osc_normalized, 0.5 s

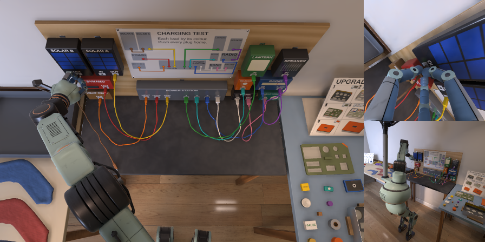R 620 459 1047, 84 8 -53, 34 -84 41, 3, tips 0 -12 145, 3 1 142, -11 7 145. Base. Camera 178 31 1877, 35 2 -94, 9 -100 1

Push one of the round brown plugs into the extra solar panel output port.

[0.045, 0.001, -0.007, 0.003, -0.048, 0.045, 0.97, -0.006, 0.030, -0.025, -0.026, -0.013, -0.021, 0.036, -0.015, -0.031, 0.000, 0.000, 0.000]
